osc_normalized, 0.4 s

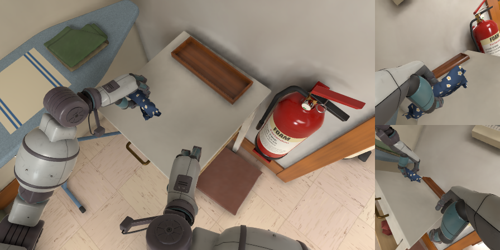R 627 59 129, 23 4 -97, 96 16 23, 60, tips 21 18 153, 30 98 155, 6 98 155. L 801 316 93, 30 -11 -95, -90 31 -32, 19, tips 22 -38 152, 30 -76 154, 6 -78 154. Base. Camera 537 -27 782, 32 21 -93, 41 -91 -6

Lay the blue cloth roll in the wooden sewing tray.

[0.000, 0.000, 0.000, 0.000, 0.000, 0.000, -0.01, 0.000, 0.000, 0.000, 0.000, 0.000, 0.000, 0.000, 0.000, 0.000, 0.443, -0.261, 0.048, 0.012, 0.043, -0.020, 0.93, 0.000, 0.000, 0.000, 0.000, 0.000, 0.000, 0.000, 0.000, 0.000, 0.000, 0.000, 0.000]
